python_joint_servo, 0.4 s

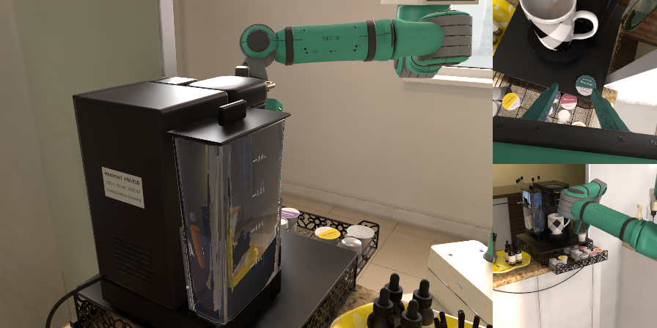R joints -69 102 94 82 102 78 -70, 702 436 159, 24 35 -90, 82 -58 -1, 72. Camera 843 1226 490, -19 -92 -35, -98 20 -1
arm.servo_j([-1.204, 1.775, 1.648, 1.431, 1.773, 1.366, -1.220])
arm.gripper.move(0.072)

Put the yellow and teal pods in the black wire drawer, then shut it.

arm.servo_j([-1.163, 1.765, 1.643, 1.381, 1.767, 1.343, -1.142])
